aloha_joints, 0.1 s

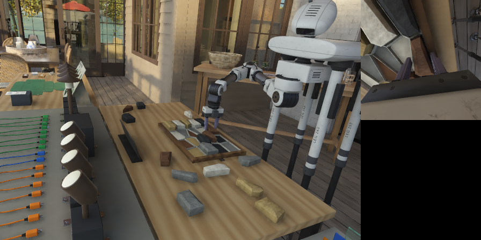R joints 101 103 -97 132 95 -76 128, 530 -213 37, 1 0 -100, -99 16 -1, 50. Torso joints 585. Base. Camera 1280 914 564, -41 -84 -35, -91 41 8
[1.771, 1.792, -1.686, 2.303, 1.653, -1.333, 2.238, 0.46, 0.585, 0.000, 0.000, 0.000]

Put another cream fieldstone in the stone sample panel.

[1.771, 1.792, -1.686, 2.303, 1.653, -1.333, 2.238, 0.50, 0.585, 0.000, 0.000, 0.000]
